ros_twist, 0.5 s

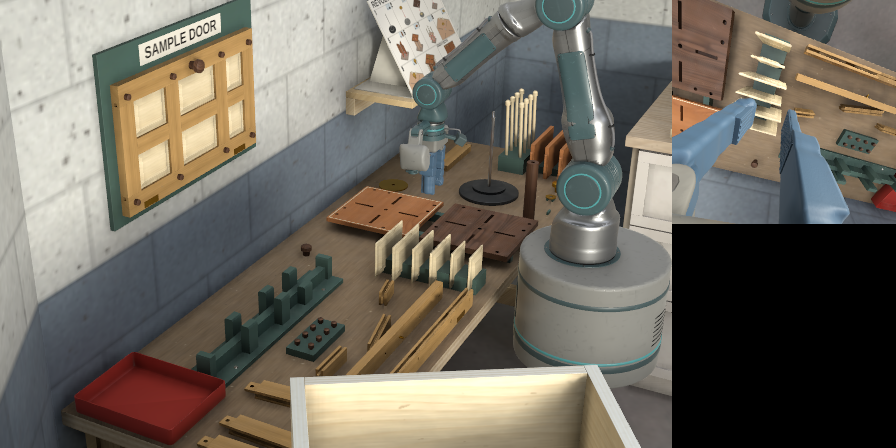R 415 4 277, 0 0 -100, 0 100 0, 36. Base. Camera -458 2215 1310, 41 -80 -43, -89 -45 0

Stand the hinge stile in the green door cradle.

twist: {linear: {x: 0.000, y: 0.000, z: -0.087}, angular: {x: 0.00, y: 0.00, z: 0.00}}
gripper: {position: 0.036}
cmd_vel: {linear: {x: 0.000, y: 0.000}, angular: {z: 0.000}}
